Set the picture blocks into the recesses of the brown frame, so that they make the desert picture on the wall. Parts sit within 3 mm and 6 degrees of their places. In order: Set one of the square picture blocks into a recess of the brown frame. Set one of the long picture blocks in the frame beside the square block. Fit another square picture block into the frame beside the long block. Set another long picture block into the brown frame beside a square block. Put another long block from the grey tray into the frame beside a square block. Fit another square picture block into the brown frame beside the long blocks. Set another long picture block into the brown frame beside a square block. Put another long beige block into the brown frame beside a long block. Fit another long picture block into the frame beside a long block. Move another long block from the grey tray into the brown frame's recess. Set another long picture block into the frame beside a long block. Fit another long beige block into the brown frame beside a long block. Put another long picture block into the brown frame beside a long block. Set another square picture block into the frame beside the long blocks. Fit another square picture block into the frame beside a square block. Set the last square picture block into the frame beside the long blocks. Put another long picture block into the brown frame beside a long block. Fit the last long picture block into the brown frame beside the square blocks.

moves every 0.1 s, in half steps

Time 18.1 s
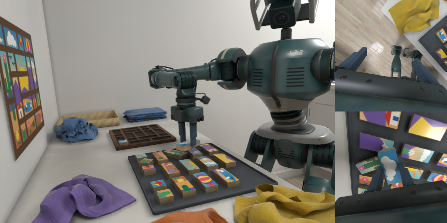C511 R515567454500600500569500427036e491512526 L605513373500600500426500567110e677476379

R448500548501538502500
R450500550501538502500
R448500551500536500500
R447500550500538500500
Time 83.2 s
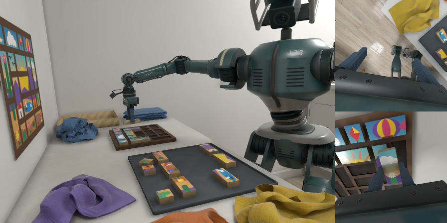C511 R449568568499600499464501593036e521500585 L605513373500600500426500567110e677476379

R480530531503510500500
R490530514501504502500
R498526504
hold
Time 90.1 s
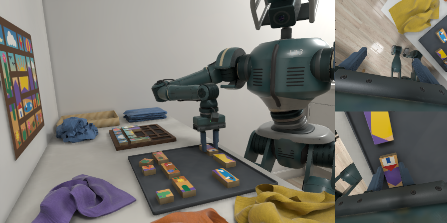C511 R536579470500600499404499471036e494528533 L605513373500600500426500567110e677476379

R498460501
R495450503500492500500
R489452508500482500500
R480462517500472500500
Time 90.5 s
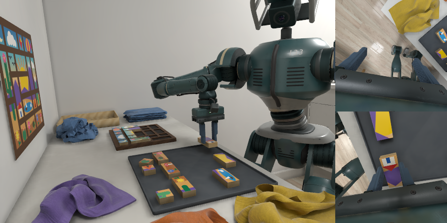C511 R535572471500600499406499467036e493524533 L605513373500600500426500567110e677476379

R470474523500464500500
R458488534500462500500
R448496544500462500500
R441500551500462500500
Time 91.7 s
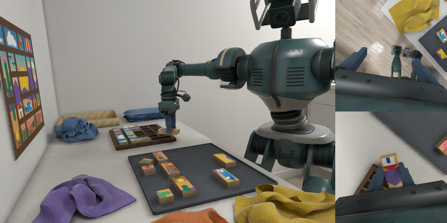C511 R499567503500600500464500407036e512505577 L605513373500600500426500567110e677476379

R440500564501460502500e538484537
R441500566500460500500
R443500565500460500500
R448500561500460500500
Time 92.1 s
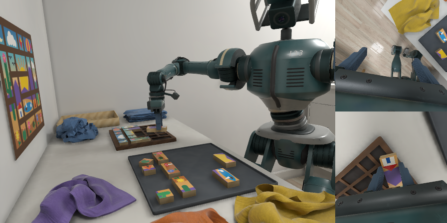C511 R488567515500600500488500401036e519501584 L605513373500600500426500567110e677476379

R451502556501460502500
R462508546501460502500
R469516536501462502500
R480524524500468500500
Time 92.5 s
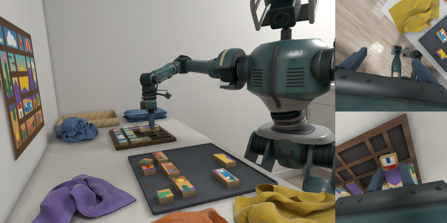C511 R478569527499600500520500402036e523499586 L605513373500600500426500567110e677476379

R489530515500476500500
R495530506500486500500
R498524501
R500514500
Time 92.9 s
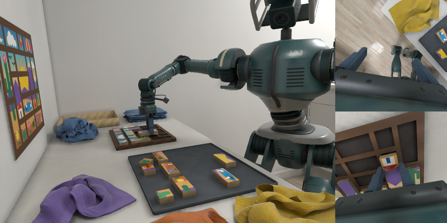C511 R476574529500600500532500405036e522499586 L605513373500600500426500567110e677476379

hold
hold
hold
R500502500
R500506500
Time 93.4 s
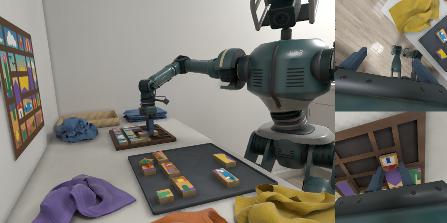C511 R476575529500600500531500405036e522499586 L605513373500600500426500567110e677476379

R500510500
R500510500
R500510500
R500510500
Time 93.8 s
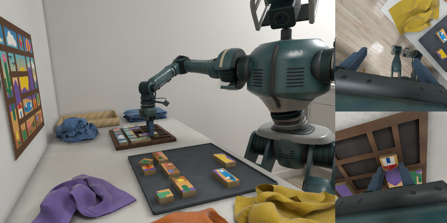C511 R476578529500600500531500405036e521499585 L605513373500600500426500567110e677476379

hold
hold
R500500500500500500510
R500500500500500500503
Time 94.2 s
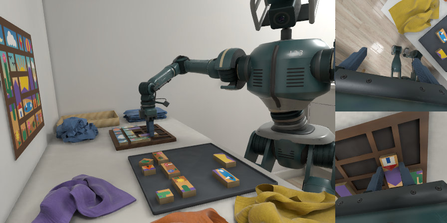C511 R476578529500600500531500405042e521499585 L605513373500600500426500567110e677476379

R500498500
R500484500
R502470499500502500500
R506464491500508500500
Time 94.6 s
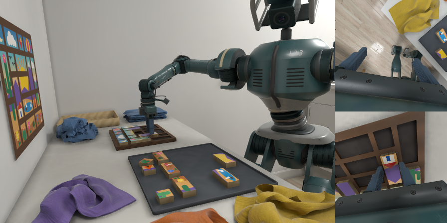C511 R477574529500600500530500405039e522499586 L605513373500600500426500567110e677476379

R513466481500518500508
R526472464500528500500e497508500
R539482448500534500500e486514490
R549490431500538500500e473516480
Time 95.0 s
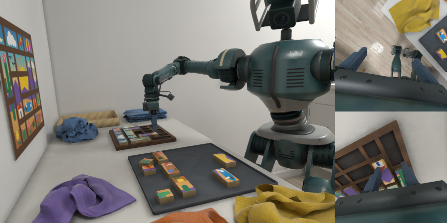C511 R483569521500600500509500400047e521500585 L605513373500600500426500567110e677477379

R556498424500540500500e466520475
R563500419500540500500
R563500419499540498500
R561502420500538497500
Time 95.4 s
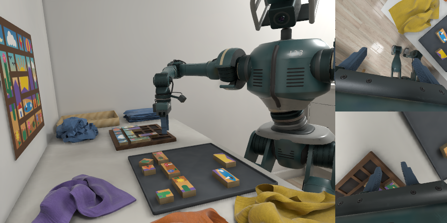C511 R496569503500600500481500402047e512505578 L605513373500600500426500567110e677476379

R561500420500538500500
R561500420500540500500
R563500422500540500500
R564500421500540500500
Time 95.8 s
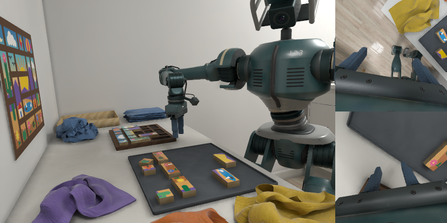C511 R508569489500600500457500410047e501512563 L605513373500600500426500567110e677476379

R564500421499540498500
R564500421497540500500
R563500422498540501500e471528393
R565500422500540500500e478524386
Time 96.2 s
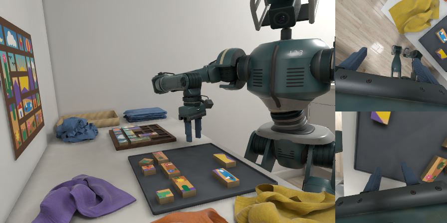C511 R523569470500600500431499428047e494520541 L605513373500600500426500567110e677476379

R564502424500540500500
R565506422500540500500
R564512424500540500500
R559518431500540500500
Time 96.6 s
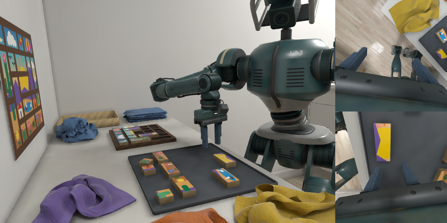C511 R535570455500600500415500448047e493525516 L605513373500600500426500567110e677476379

R550522443498538501500
R536522460497532500500
R523518477499524498500
R509510489
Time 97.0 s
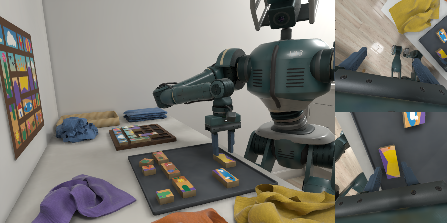C511 R543575446500600500404500470047e497530504 L605513373500600500426500567110e677477379

R503504498500504500500
R500502500
R500500500
R500500500
R500508500
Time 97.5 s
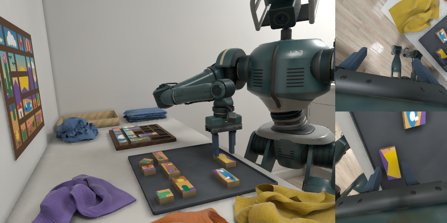C511 R544575445500600500404500471047e497531503 L605513373500600500426500567110e677477379

R500518500
R500522500
R500520500500500500485
R500512500
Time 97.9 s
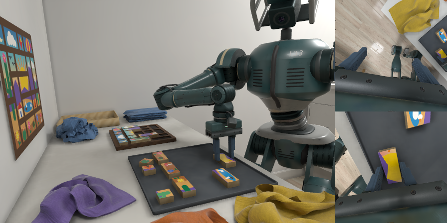C511 R544579445500600500404500471038e497532504 L605513373500600500426500567110e677477379

R500506500
R500504500
hold
R500504500500500500495
hold
R500500500
R500482500
R498462501
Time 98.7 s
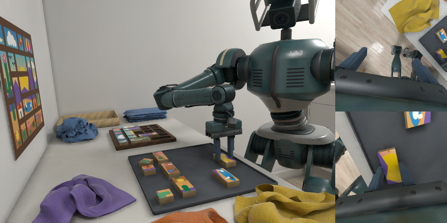C511 R544579446500600500404500471036e497532504 L605513373500600500426500567110e677477379

R493450507
R484450519
R469460539
R454472557500498500500
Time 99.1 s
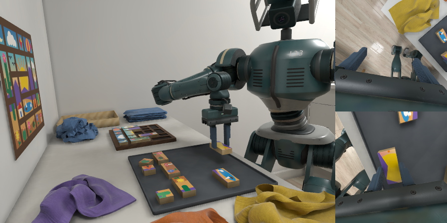C511 R540568450500600499404499471036e495527508 L605513373500600500426500567110e677477379

R442486570
R433496579
R431502583
R432502584
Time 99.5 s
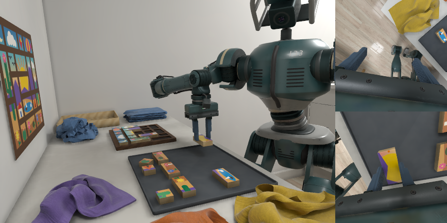C511 R527567466500600499405499470036e492523532 L605513373500600500426500567110e677477379

R430500585
R429500584
R429500584
R429500584
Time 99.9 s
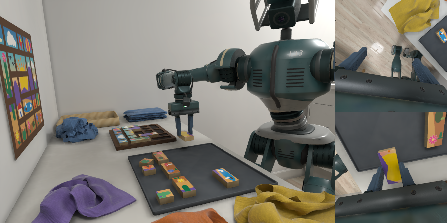C511 R514567482500600499405499470036e499515558 L605513373500600500426500567110e677477379

R429500584
R431500583
R431500583
R429500584
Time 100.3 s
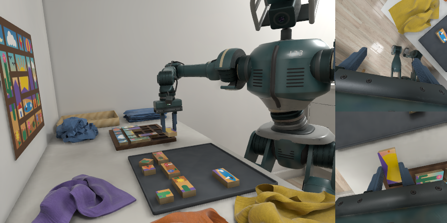C511 R497567502500600499405499470036e510506576 L605513373500600500426500567110e677477379

R429500584
R429500584e541476535
R429500584e535488529
R429500584500498500500
